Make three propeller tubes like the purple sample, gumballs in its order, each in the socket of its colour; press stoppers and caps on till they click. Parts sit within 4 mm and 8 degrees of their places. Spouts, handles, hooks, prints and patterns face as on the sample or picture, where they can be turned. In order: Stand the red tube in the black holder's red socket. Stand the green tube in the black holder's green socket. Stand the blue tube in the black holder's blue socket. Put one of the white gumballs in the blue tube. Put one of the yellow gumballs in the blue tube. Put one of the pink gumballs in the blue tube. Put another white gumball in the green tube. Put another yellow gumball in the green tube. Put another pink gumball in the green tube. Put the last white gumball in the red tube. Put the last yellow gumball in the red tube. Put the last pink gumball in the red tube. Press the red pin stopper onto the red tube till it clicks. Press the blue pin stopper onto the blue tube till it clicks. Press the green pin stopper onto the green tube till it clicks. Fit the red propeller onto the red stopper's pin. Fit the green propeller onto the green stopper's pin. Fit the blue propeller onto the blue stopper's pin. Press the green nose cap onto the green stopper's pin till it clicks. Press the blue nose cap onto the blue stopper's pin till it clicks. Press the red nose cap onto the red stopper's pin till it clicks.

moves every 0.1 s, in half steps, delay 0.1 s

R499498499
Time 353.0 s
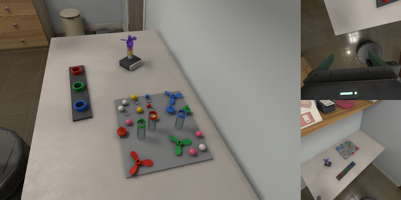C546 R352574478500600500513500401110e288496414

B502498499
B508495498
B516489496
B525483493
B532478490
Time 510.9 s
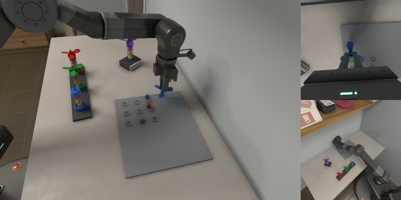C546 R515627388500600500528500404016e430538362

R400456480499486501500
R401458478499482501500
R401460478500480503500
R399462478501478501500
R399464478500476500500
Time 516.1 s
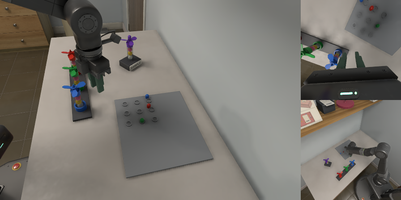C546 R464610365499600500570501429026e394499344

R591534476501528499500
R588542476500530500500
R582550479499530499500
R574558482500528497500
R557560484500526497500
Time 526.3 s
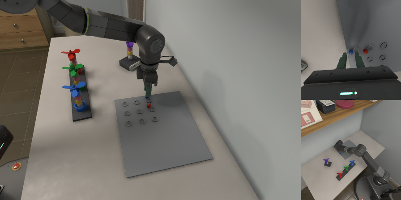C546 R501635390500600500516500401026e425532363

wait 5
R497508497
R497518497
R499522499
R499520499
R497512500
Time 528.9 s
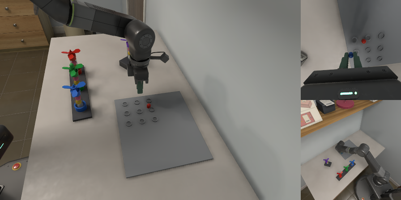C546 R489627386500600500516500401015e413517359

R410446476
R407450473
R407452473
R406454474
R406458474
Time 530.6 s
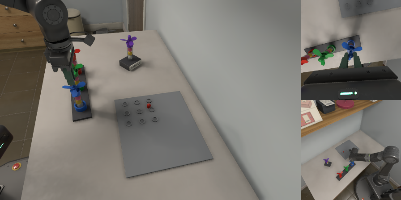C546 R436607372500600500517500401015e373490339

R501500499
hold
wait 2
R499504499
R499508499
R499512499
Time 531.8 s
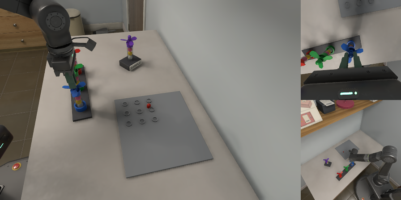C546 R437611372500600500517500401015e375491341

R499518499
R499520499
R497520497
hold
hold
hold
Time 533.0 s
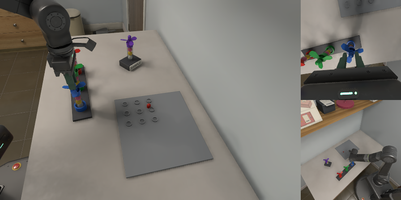C546 R437611372500600500517500401026e375491341

hold
R500496497
R500484497
R503472500
R520470500
R542478501
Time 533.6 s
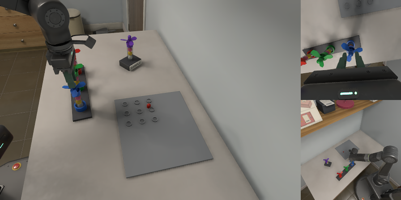C546 R437607372500600500517500401026e374491340

R572498503
R592516506
R603530506
R603534506
R600538506501500499500
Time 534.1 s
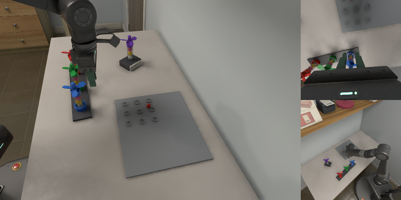C546 R460610373500600500517500401026e392499347

R599542505
R598544503
R596546505
R592550506
R586552506
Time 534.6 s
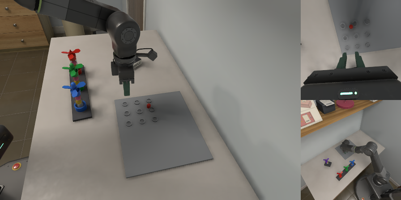C546 R484621375499600500517500401026e410512353

R572548503
R557542501
R534532501
R517522500
R504510499
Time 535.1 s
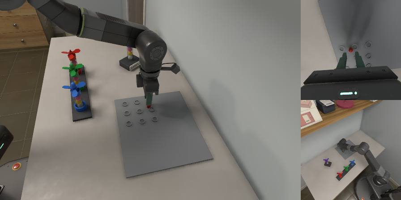C546 R502634376500600500517500401026e425528356

hold
R497498500
hold
hold
hold
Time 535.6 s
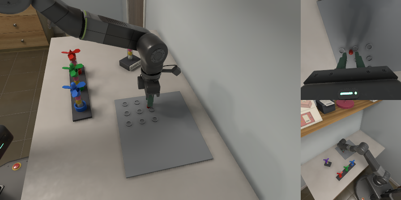C546 R503635377500600500517500401026e426529357

hold
R497496497
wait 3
R499510499
R499520499
R497524500
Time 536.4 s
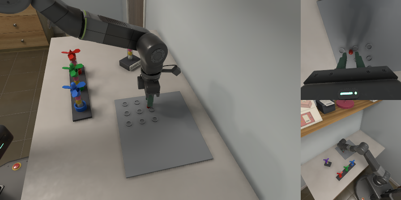C546 R503636376500600500517500401026e426530357

R497520500
R499512499
R499506499
hold
hold
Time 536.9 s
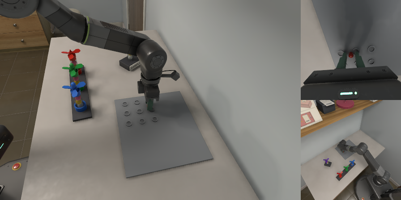C546 R503641377500600500517500401026e427532357

R497498497500500500474
hold
hold
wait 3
R499496499
R496484501
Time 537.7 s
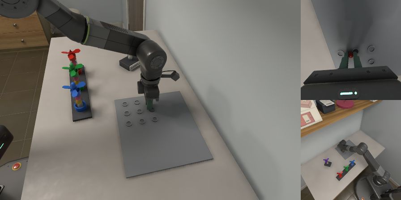C546 R503641376500600500517500401015e427532357

R489470505
R464456518
R441448531
R424446542
R416450548
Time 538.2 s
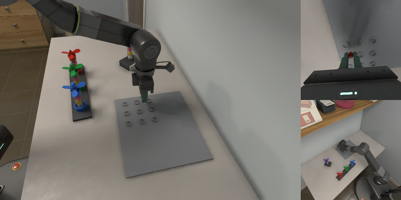C546 R496632380500600500517500401015e421524358

R414452549
R411456549
R410458551
R410460551
R410462551
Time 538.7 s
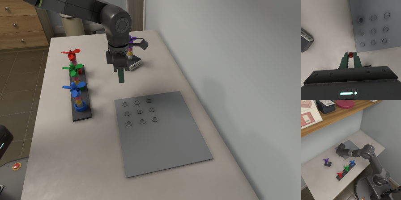C546 R470619396501600500517500401015e399508361

R408464552
R408466552
R407468551
R407470551
R408472552
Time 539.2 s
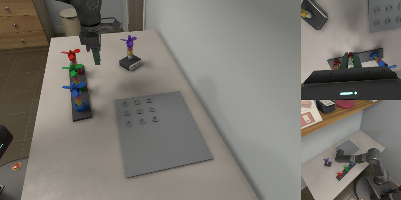C546 R446610410501600500517500401015e383501362

R408476552
R410480551
R420490544
R434498536
R459506523
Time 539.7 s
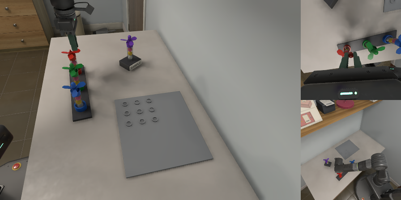C546 R422606423500600500517500401015e371498363

R477510514
R490508504
hold
hold
hold
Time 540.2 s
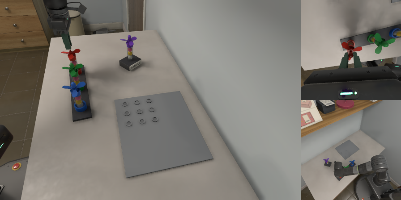C546 R418607426500600500517500401015e370498365

hold
hold
R501500499
hold
hold
R500498497
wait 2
R499502499
R499506499
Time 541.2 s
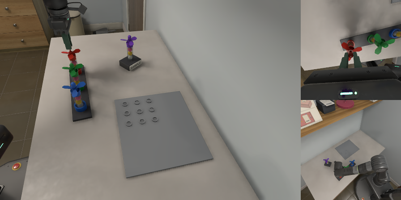C546 R418608426500600500517500401015e371498365

R499512499
R499514499
R499512499
R500510497
R500514497
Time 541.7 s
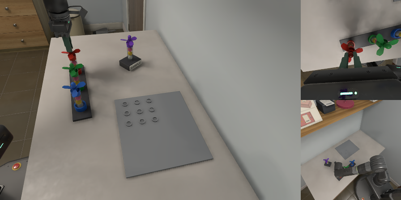C546 R418611426500600500517500401015e371499366

R499516499
R499520499
R500522497
R500522497
R499522496
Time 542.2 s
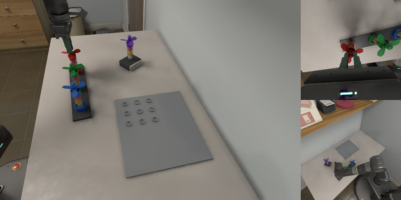C546 R418612426501600501517501401015e371500367

hold
hold
R500508497
R500498497499500501511
R500496497
hold
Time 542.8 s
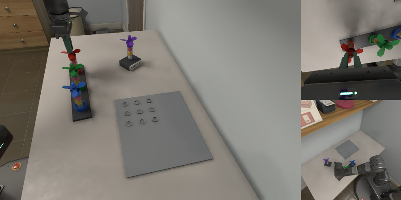C546 R418612426500600500517500401015e371500366

hold
hold
R499498499
R499496499
R499484499
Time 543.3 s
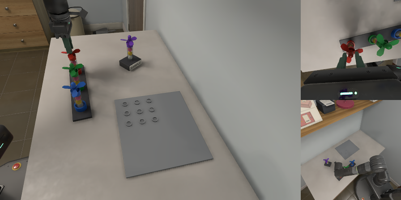C546 R418611426500600500517500401026e371499366

R500468497500500500540
R500450494500500500540
R504438487500500500540
R512432466500500500540
R518432447500500500540
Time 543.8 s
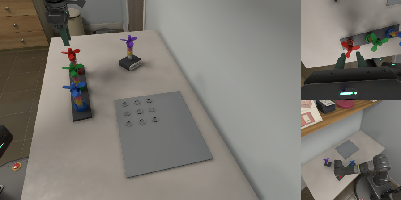C546 R419600424500600500517500401045e369497361

R518442444500500500524
R515454452
R509468469
R505478485
R500488494
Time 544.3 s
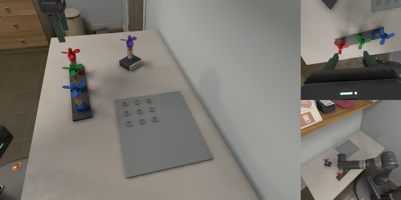C546 R423586413500600500517500401080e366491349

R500496497
hold
hold
hold
hold
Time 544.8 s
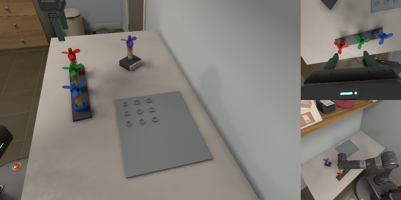C546 R423586413500600500517500401080e366491349

hold
hold
hold
hold
hold
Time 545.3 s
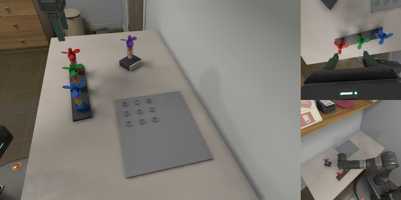C546 R423586413500600500517500401080e366491349

done
